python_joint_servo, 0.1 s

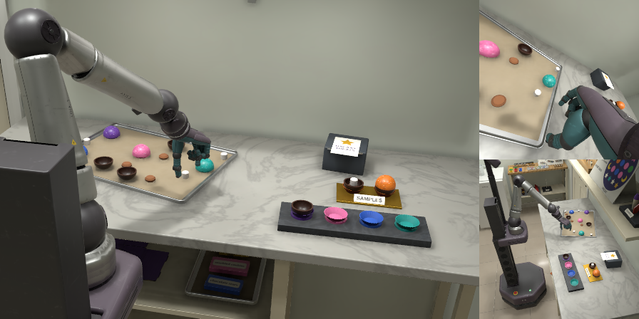R joints -41 22 -64 118 44 19 -26, 502 -113 82, 0 0 -100, 90 -43 0, 42, tips 15 7 124, 15 86 125, 6 44 74, -10 40 66, -21 39 60. Torso joints 614. Base. Camera -783 -416 763, 89 12 -45, 15 -99 4
arm.servo_j([-0.720, 0.391, -1.110, 2.057, 0.766, 0.327, -0.456])
arm.gripper.move(0.042)
arm.move_thumb(0.015, 0.007, 0.124)
arm.move_index(0.015, 0.086, 0.125)
arm.move_middle(0.006, 0.044, 0.074)
arm.move_ring(-0.010, 0.040, 0.066)
arm.move_little(-0.021, 0.039, 0.060)
torso.move(0.614)
base.move(0.000, 0.000, 0.000)

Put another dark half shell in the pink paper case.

arm.servo_j([-0.925, 0.475, -1.174, 2.046, 0.766, 0.337, -0.319])
arm.move_thumb(0.015, 0.008, 0.124)
